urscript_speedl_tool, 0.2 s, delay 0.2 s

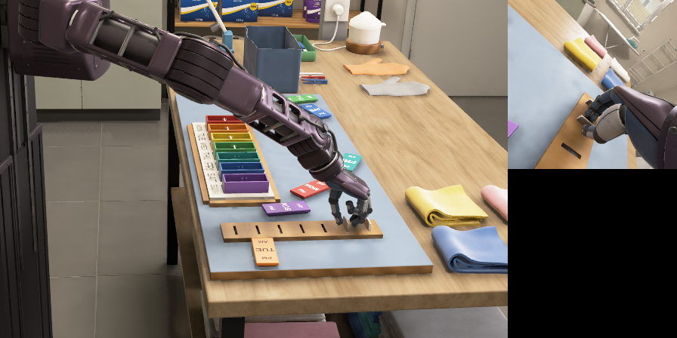R 214 726 1415, 0 100 1, 99 0 14, 14, tips 13 26 104, 20 53 105, 5 53 105, -8 34 56, -18 33 50. Base. Camera 773, 2 41 91, 100 -5 0

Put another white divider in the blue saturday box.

speedl(in_tool([0.000, 0.000, 0.000, 0.00, 0.00, 0.00]), a=5)
rq_move(239)
set_thumb([0.000, 0.021, 0.005])
set_index([0.000, -0.025, 0.000])
set_middle([0.000, -0.025, 0.000])
set_ring([0.000, 0.000, 0.000])
set_little([0.000, 0.000, 0.000])
set_base([0.000, 0.000, 0.00])
